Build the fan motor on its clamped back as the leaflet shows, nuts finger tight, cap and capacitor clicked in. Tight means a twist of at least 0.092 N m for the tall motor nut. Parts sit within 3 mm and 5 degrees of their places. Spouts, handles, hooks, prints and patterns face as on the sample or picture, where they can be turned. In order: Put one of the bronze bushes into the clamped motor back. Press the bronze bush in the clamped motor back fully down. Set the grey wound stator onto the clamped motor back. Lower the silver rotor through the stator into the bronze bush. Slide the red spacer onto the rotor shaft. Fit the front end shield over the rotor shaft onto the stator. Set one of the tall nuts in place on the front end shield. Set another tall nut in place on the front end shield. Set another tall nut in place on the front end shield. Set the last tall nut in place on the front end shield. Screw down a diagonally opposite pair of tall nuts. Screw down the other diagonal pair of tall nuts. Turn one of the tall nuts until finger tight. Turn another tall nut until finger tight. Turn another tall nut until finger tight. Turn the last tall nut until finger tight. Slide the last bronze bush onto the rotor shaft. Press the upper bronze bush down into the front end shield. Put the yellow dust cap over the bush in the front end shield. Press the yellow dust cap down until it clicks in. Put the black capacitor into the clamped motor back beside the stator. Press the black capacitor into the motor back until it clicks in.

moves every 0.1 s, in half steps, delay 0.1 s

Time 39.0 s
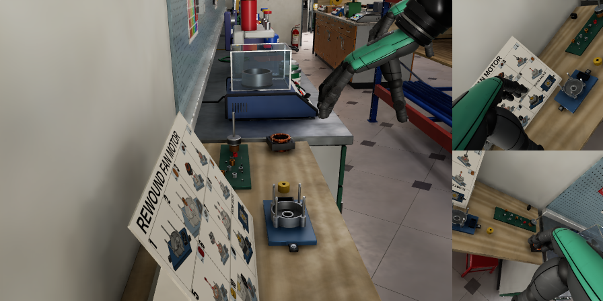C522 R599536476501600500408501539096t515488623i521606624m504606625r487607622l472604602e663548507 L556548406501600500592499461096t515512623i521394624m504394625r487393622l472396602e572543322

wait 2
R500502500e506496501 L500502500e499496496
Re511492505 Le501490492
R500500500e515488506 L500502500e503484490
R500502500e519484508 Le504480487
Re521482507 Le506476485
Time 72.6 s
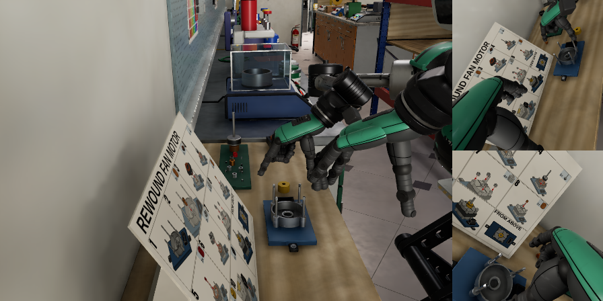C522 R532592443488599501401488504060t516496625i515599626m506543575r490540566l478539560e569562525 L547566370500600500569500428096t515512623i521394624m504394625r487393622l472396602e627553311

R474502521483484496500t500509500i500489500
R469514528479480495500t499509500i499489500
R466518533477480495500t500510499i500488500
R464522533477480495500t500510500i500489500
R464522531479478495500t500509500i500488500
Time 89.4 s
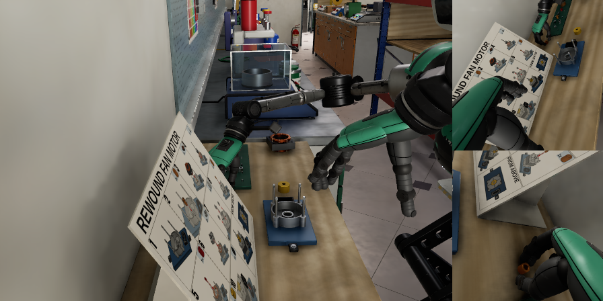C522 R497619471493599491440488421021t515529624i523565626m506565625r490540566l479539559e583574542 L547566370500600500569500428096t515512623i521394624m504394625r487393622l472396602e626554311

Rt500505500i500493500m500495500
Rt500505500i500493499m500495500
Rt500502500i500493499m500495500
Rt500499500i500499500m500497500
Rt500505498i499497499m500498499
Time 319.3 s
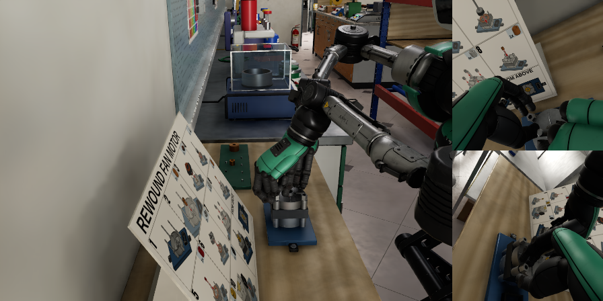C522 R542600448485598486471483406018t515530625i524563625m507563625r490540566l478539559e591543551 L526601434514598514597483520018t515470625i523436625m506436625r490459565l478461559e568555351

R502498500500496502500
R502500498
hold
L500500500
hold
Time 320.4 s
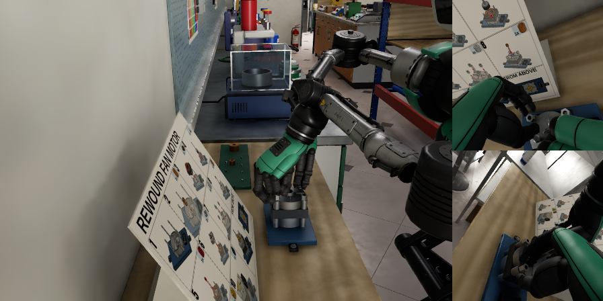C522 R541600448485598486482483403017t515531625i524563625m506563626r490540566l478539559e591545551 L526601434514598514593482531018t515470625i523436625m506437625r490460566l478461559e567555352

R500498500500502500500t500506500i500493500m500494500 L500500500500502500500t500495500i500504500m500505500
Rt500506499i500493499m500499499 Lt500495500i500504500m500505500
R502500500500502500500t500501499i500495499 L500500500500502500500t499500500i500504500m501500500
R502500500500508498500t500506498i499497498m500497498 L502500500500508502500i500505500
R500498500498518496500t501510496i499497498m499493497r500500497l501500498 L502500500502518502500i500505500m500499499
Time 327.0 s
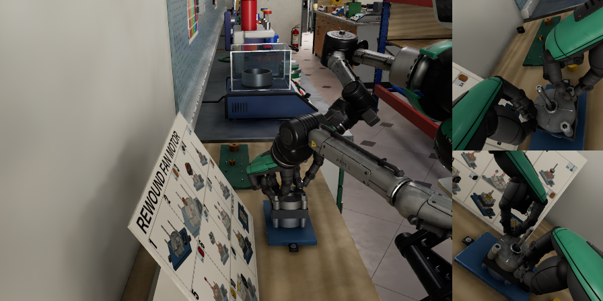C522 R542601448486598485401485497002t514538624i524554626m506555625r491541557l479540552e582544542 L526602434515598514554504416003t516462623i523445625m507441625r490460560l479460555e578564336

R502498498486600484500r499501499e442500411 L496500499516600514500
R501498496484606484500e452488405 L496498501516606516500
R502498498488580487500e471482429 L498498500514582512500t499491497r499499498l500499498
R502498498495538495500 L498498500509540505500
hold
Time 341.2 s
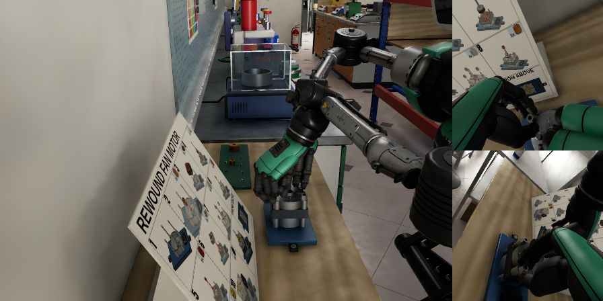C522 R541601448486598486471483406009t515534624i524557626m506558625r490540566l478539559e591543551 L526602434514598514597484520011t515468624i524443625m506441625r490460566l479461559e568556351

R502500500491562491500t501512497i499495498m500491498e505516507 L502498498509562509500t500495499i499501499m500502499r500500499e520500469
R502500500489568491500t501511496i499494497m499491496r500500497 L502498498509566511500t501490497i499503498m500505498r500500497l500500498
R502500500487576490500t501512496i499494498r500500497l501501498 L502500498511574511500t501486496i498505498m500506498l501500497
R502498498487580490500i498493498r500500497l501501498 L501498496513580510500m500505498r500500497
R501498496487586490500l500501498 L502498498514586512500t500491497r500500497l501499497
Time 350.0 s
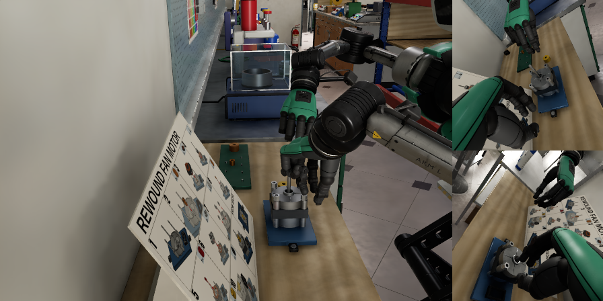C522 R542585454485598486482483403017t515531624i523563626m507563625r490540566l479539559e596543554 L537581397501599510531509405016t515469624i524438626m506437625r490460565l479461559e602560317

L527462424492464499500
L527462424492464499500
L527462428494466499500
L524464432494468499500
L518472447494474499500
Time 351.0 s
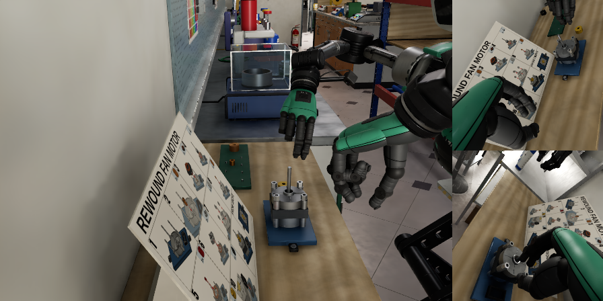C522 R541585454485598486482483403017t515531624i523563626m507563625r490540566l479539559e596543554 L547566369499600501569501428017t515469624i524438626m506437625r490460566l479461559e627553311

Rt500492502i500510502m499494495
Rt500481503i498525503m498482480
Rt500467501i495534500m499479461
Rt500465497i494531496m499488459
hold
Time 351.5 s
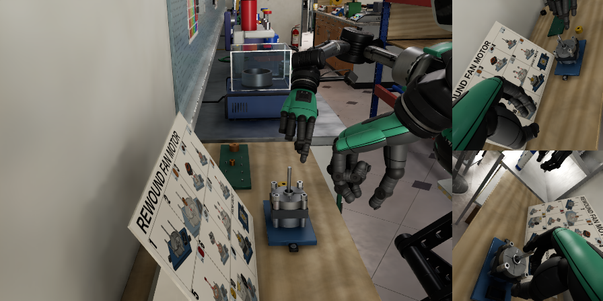C522 R542585454485598486482483403037t515514627i522585629m505546605r490540566l479539559e596543554 L547566369499600501569501428017t515469624i524438626m506437625r490460566l479461559e627553310

Rt500486497i495510497m501502487
Ri497504499m501501494
hold
Li500499500
Lt500504501i500494501m500502498
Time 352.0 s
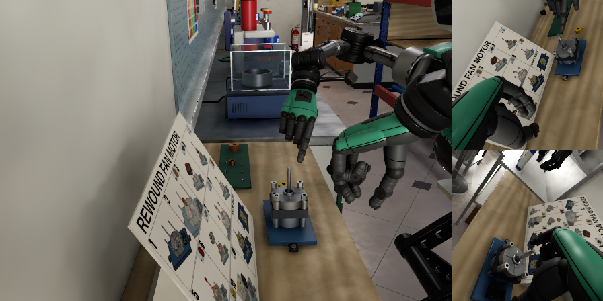C522 R542585454485598486482483403072t515488623i515606624m506544575r490540566l479539559e596543554 L547566370499600501569501428017t515469624i524438626m506437625r490460566l479461559e627553310

Lt499516503i498481503m499513487
Lt500531502i498467501m499518470
Lt500537498i494465497m500516458
Lt501529496i494475495m501508466
Li494488496m501501479
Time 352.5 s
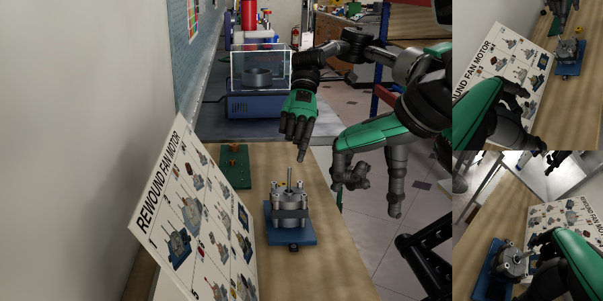C522 R542585454485598486482483403072t515487623i515605624m506544574r490540566l479539559e596543554 L547566370499600501569501428057t515502626i520402626m505457589r490460566l479461559e627553311

hold
Lm500499496
hold
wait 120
R492502497501500496500t500505501i500499500 Lt500499500i500504501
R483504492503500492500t500511501i500494501 Lt500494502i500513502
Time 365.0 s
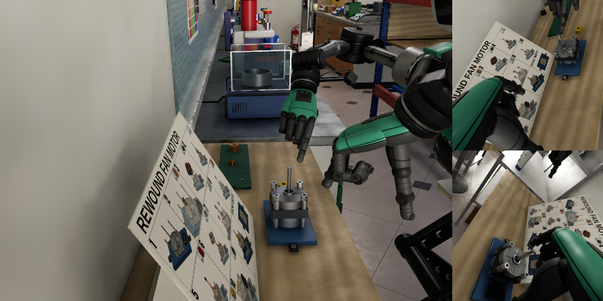C522 R542585454485598486482483403072t515487623i515605624m506544574r490540566l479539559e596543554 L547566370499600501569501428072t515512623i515395624m506456575r490460566l479461559e627553310

R474504489503502490500t500515501i500489501 Lt500488501i500518496
R470506488503502490500t500514497i500490500 Lt500485501i500515494
R468506488505502489500t500512491e466490472 Lt500488498i500512486
R470508488504502487500t501513483i500492491e468488470 Lt500491493i501511486
R472512487504504487500i500489484 Lt500490487i501511490
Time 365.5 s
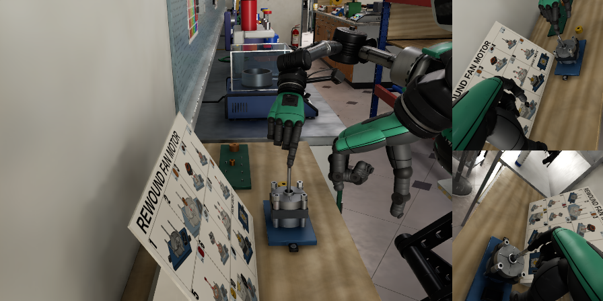C522 R535586452494599489480488403046t515506621i515591626m506544574r490540566l479539559e589541548 L547566370499600501569501428046t516497624i516416618m506456575r490460566l479461559e627553310

R474514489504504487500t501511490i501489483 Lt500489484i501510495
R479512493503502490500t500511496i501491489 Lt501489488i501509499
R483512494503502492500t501511499i502490496 Lt501489494i501508500
R489510495503502494500t501510500i501490500 Lt501490498
R491508495501500496500t501504500i501494500 Lt501489499i501505500
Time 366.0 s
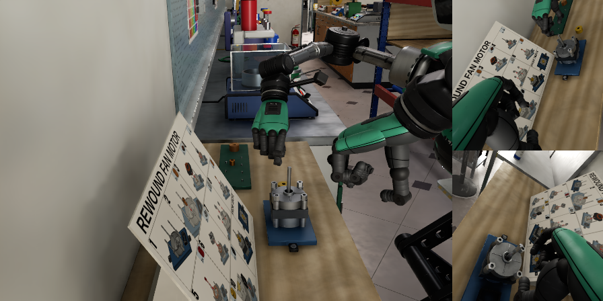C522 R529590449505600492477494403021t517523606i516575608m506544574r490540566l479539559e582541542 L547567370499600501569501428022t517481607i517432608m506456575r490460566l479461559e628553310

R492510497500500498500t500502498i501495497m500500499r500500499l500500499 Li500503500
R494510497t499492500i500498500m500499500r500501500l500500501 Lt500500499i501504499
R494510499t500498500i500496500m500499500 Lt500494496i502512494m500500497r500500498l500500498
R496512499t500501501i500497502m500500501r500500501l500500501 Lt500501500i500501500m501500500r501500500l500500501
R496512499t500504500 Lt500498501i499497501l500500501
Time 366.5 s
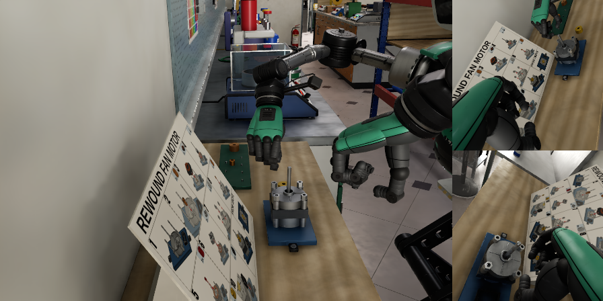C522 R527593448508599493476495403016t517524606i517566607m506543574r490540566l479539560e580542540 L547566370499600501569501428009t517472605i519439607m506456574r490460566l479461559e628553310

R496512499t500504500m500501500 Lm500500502r500500501
R498512498t501507497i501492496m500500499r500500499l500500499
R498512498t502516493i503484491m500500497r500500497l500500497
R498512500t500501500i500499500m500500501r500500499l501500500
R498512500i499506503m500500501r500500501l500500501
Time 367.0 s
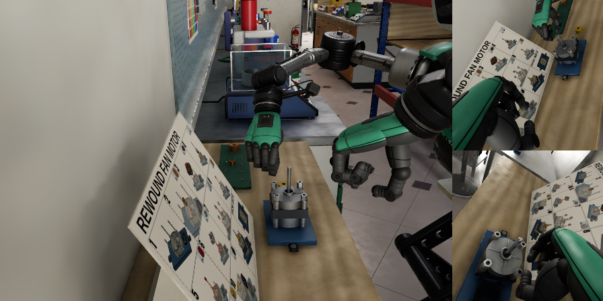C522 R526596448508599493476495403001t518534604i519557604m506543573r490540565l479539559e579544539 L547566370499600501569501428008t517470606i518436607m506457575r490460566l478461560e628553310

R500512500
R500512500t500496502i499505502
R500512500
R500512500
hold
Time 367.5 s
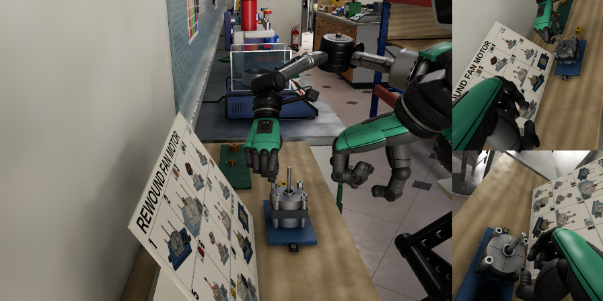C522 R526600448508599493476495403008t517531606i518563608m506543574r490540566l478539560e579546539 L547566370499600501569501428008t517470606i518436608m506457575r490460566l478461560e628553310

hold
hold
hold
R500506500e498496496
R500514500e498498496
R500518502
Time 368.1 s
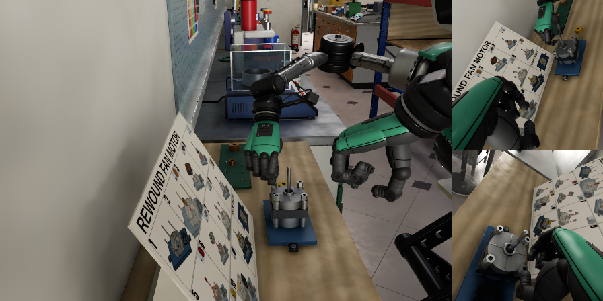C522 R526601448508599493476495403008t518530607i518563608m506543574r490540566l478539560e579546539 L547566370499600501569501428008t517470606i518436608m506457575r490460566l478461560e628553310

R500514502
R500510500
hold
R500500500
hold
Rt500503500i500497500
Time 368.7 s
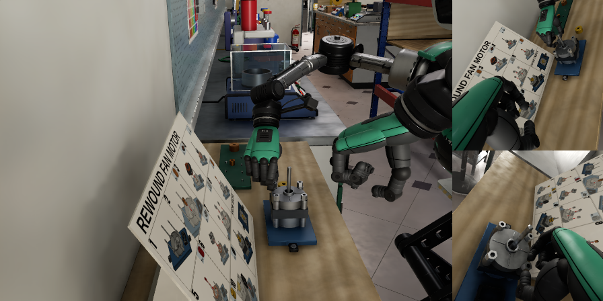C522 R526604448508599493476495403008t518530607i518563608m506543574r490540566l478539560e578547539 L547566370499600501569501428008t517470606i518436608m506457575r490460566l478461560e628553310

Rt500505500i501495500
hold
R500500500500502500500i501495500
Rt500497500i500495500
R500498500500504500500t500502498i500496498r500500499l501500499
R500500500502512498500t501512493i502488492m500500497r500500497l501500497
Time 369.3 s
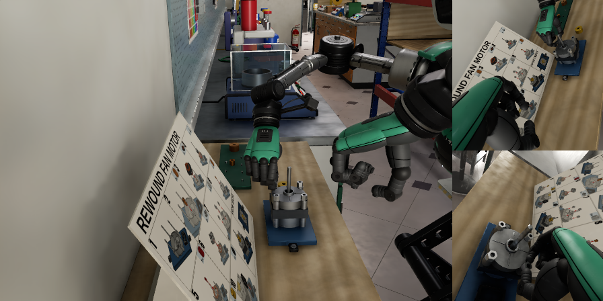C522 R526604448507599493475495403002t518534607i519558609m506543574r490540566l478539560e578547539 L547566370499600501569501428008t517470606i518436608m506457575r490460566l478461560e628553310

R501500504504538498500t503521487i505481485
R502498504505566495500t503522486i505480484m500500497r500500497e521434503 L500498502e500502500
R502498504505576495500t503523485i505477483m500500497r500500497l501500497e521410489
R502498504503576496500t504523485m500500497r500500497
R502498504505576495500m500500497r500500497e505452479
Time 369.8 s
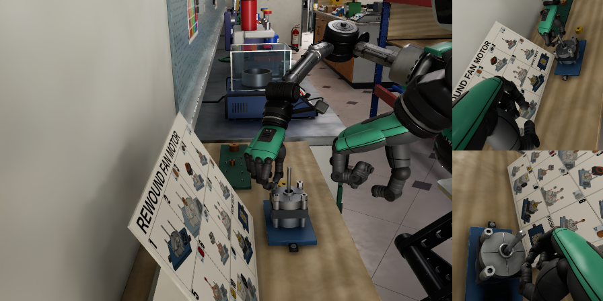C522 R526604448508599493444499417001t517535606i518557608m506543571r490540563l479539557e581535538 L547566370499600501569501428008t517470606i518436608m506457575r490460566l478461560e627553310

R504500503505580495500t504523484m500500497r500500497l500500498e492494485
R504500503505584495500
R504500501505590493500i505477482m500500497r500501497l500500498
R504500501507592493500
R504500501505566495500m500500497l500501499
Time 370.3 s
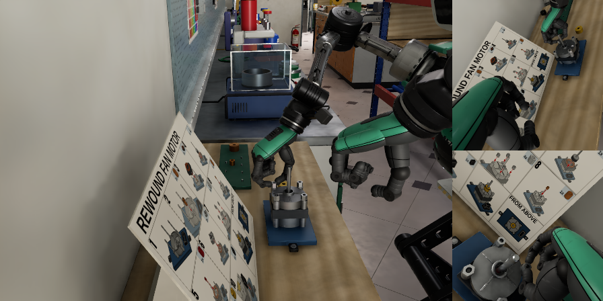C522 R526604448508599491403506475001t516535607i519558609m506543567r491540559l479539553e580528531 L546566370499600501569501428008t517470606i518436608m506457575r490460566l478461560e627553311

hold
R504500499502506500500t507524483i505477483m500501498r499501499l500501499
hold
hold
Rt506521486i504480486m500501500r500501499l500501500
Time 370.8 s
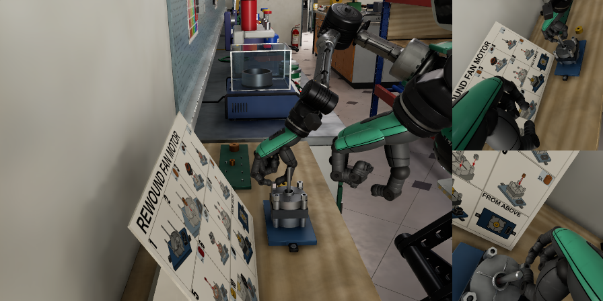C522 R527604449507599491401508513001t514535607i518557608m506544563r490541557l479540552e577526525 L546566370499600501569501428008t517470606i518436608m506457575r490460566l478461560e627553311

R502500498500498498500t503509495i502491495
R502500498500492498500t500499500i499500500m500499500r500499500l500500501
R502500498500482500500i500501500m500499500r500499501l500499500
R502500498498454502500t500498500i499502500e514508532
R500502498497426504500t500497500i500503500
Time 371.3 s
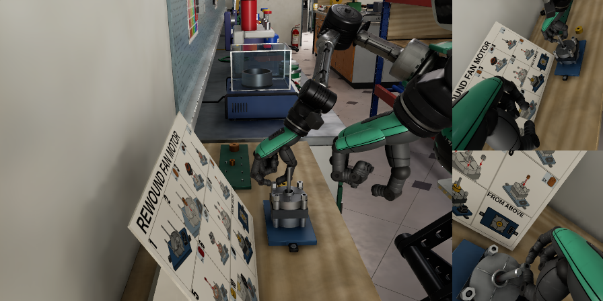C522 R527604448508599492400508503002t514534607i518559609m506544563r490541557l478540552e577526526 L547566370499600501569501428008t517470606i518436608m506457575r490460566l478461560e627553311

R500500500495414505500t500495500i499505500m500500501l501500500
R498500500493414505500t501496500i499505499m500499505r500500504l501500502e518532546
R496500501493418505500t502498499i499503499m500499508r500499504l501499505
R498500498493422507500t503500499i500501499m500500508r500501505e499556526
R499500496493422505500t502501500m500501506r500500505e491588523
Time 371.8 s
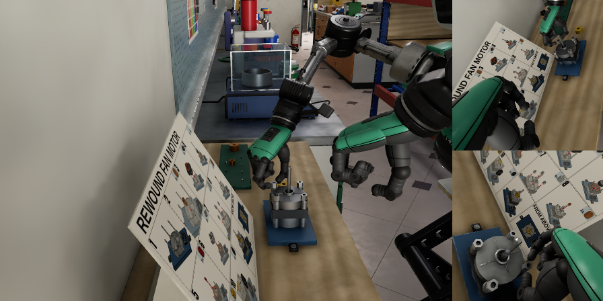C522 R526604448509599493421502438009t515529607i518564608m506543567r490540560l479540554e582534538 L547566370499600501569501428008t517470606i518436608m506457575r490460566l478461560e627553310

R498500498495418505500m500501504r500500504l500500502
R498500500495414505500r500499503l500500502
R500498498493410507500i500499500
R502500498493424505500r500500501l500500502
R502500498494460503500
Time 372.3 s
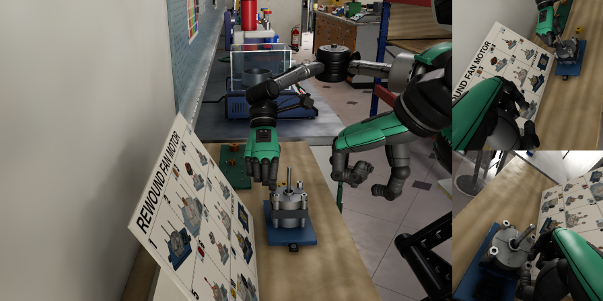C522 R526604448508599493493494400009t517530607i518564608m507544574r490540565l479539558e577553538 L547566370499600501569501428008t517470606i518436608m506457575r490460566l478461560e627553311

hold
hold
hold
Rt500505499i500495500
hold
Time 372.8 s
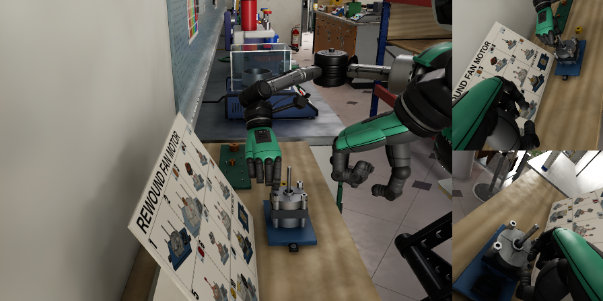C522 R526604448508599492504492400008t517530607i518563608m507544574r490540566l478539559e575555535 L547566370499600501569501428008t517470606i518436608m506457575r490460566l478461560e627553311

R500500500502502500500i501495500
Rt501498500i501495500
R500498500500504500500t500497500i500497500
R500498500500512500500t501507496i501492495m500500499r500500499l500500499
R500500502504542498500t502518490i503484488m500500497r500500497l501500497
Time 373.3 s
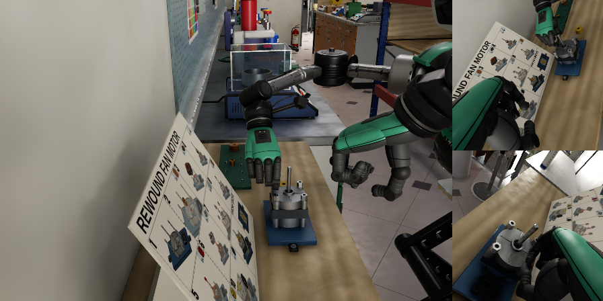C522 R526604447508599493501493400004t517532606i518557608m507544574r490540566l478539559e575555535 L547566370499600501569501428008t517470606i518436608m506457575r490460566l478461560e627553311

R501500504505570495500t503525484i505478482e526462531
R501498506505582495500t504524485m500500497r500500497
R501500504505582495500t505526483i505476481m500500497r500500497l501500498
R501500504505582495500m500500497l500500498
R501502504505582495500m500500497r500500497l500500498e505444491
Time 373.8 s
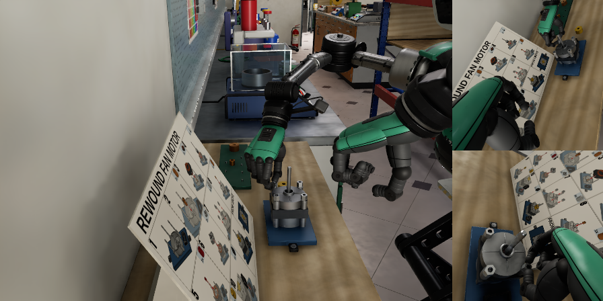C522 R526604448508599493441499420001t514535606i519558608m507544569r490540562l479539556e580546541 L547566370499600501569501428008t517470606i518436608m506457575r490460566l478461560e627553310

R502502504505584495500m500500497r500500497l500500498
R504500501507586493500
R506500501507586493500t509525482m500500497r500501497l500501498e478468454
R508500499507584495500
R508500497506558497500
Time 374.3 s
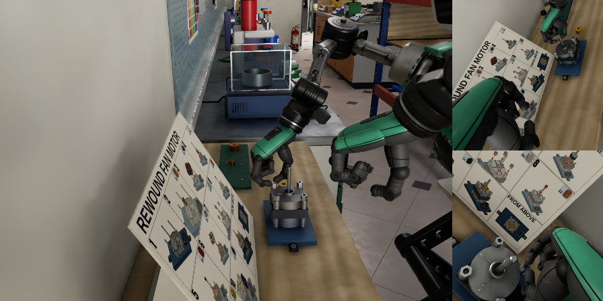C522 R526604449508599492401507484000t512536607i519556608m507544565r491541558l479540553e579534535 L546566370499600501569501428008t517470606i518436608m506457575r490460566l478461560e627553311

R505500495502524500500t510524481i506477482m500501498r499501499l500501499
hold
hold
Rt508522484i505481486r500501499l500501499
Rt502510495i502492495l500501500
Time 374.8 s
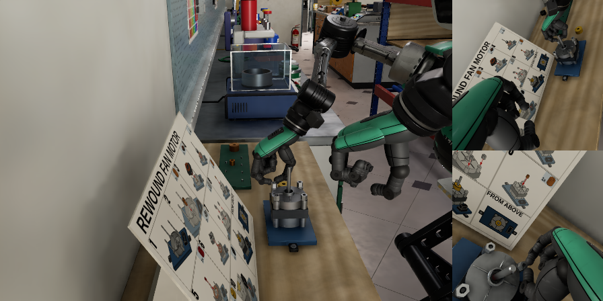C522 R526604450507599491400507503000t515536606i519555607m507545563r490542557l478541551e577533531 L547566370499600500569501428008t517470606i518436608m506457575r490460566l478461560e627553311

Rt498499500i500501500r500499500l500499500
Rt498498500r500499501l500499501
Rt499497500i499502500
R503500494502500498500t500496500i499502499
Rt501495500i500504499m500500501
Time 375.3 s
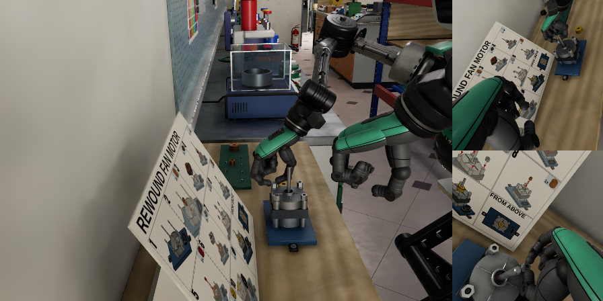C522 R526604449507599491400507503002t513535606i518557608m507545563r490541557l478541552e577532530 L547566370499600501569501428008t517470606i518436608m506457575r490460566l478461560e628553310

Rt503494500i499506499m500499505r500499504l501499503
Rt503497500i499506500m500499506
Rt503500500i499503500m500500506r500501505
Rm500500506r500500505l501498503
Ri500499500m500500505l501498503
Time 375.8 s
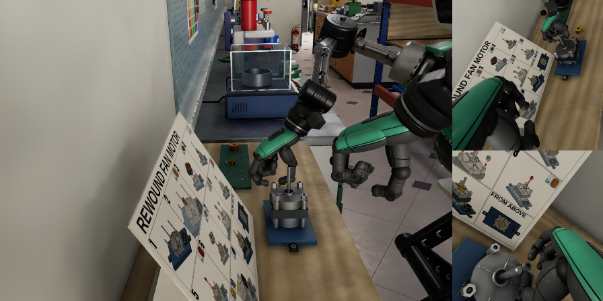C522 R527604448508599492400508503010t516529606i518565607m507544569r490541562l478540555e576532530 L547566370499600501569501428008t517470606i518436608m506457575r490460566l478461560e628553310

R502498500t501501500r500499503
R502488500r500500502
R504478499t501500500m500500501l500501501
R512478500500510502500e505482495
R522484501499520506500e505480491
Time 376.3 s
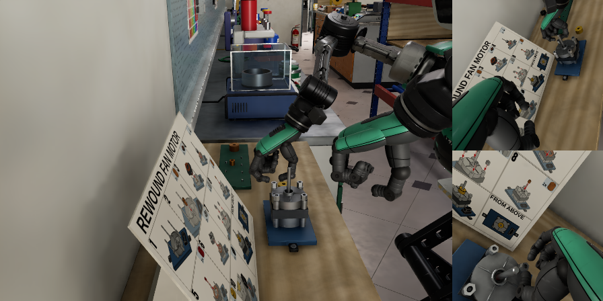C522 R527601448508599492400508504008t517530606i518564607m507544574r490540566l479538558e577532530 L547566370499600501569501428008t517470606i518436608m506457575r490460566l478461560e627553310

R528486500499528508500l500501501e502480488
R534488498499532506500
R536490497499534506500l500500501
R536492499501534508500
R530496498501534508500
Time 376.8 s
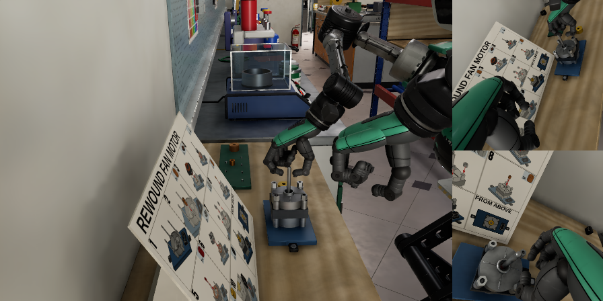C522 R534599448500599490404503528009t518530606i518564607m507544574r490540566l479539559e577527526 L547566370499600501569501428008t517470606i518436608m506457575r490460566l478461560e627553311

R526502499501532506500
R520510499502522504500
R516518498502510502500e494494481
R512526498
R506530501
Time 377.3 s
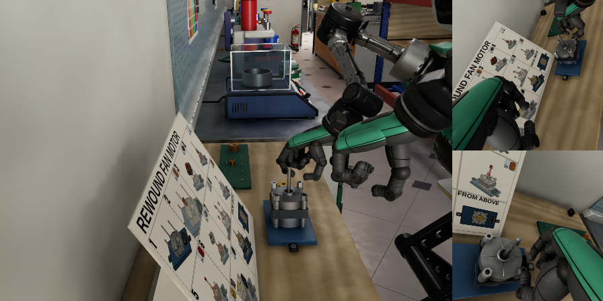C522 R541601448492599492413497550009t518530606i518564607m507544574r490540566l479539560e575525519 L547566370499600501569501428008t517470606i518436608m506457575r490460566l478461560e627553311

R502522500 L500500500
R500508500
hold
hold
Rt500501500i500499500
R500500500500502500500t500505500i501495500
